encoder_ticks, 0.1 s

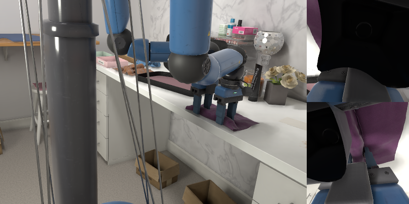R joints -24 -1 95 0 -93 -67, 398 -76 765, 0 0 -100, 100 1 0, 41. L joints -30 0 93 0 -93 -60, 388 39 764, -1 0 -100, -100 -1 1, 41. Torso joints 707. Base. Camera -302 -709 1126, 50 80 -32, 86 -51 6
1780,2032,3125,2049,988,1284,41,1710,2049,3104,2051,986,1366,41,707,0,0,2048

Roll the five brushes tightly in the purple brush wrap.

1779,2030,3126,2049,988,1285,38,1709,2048,3107,2051,984,1367,38,707,0,0,2048
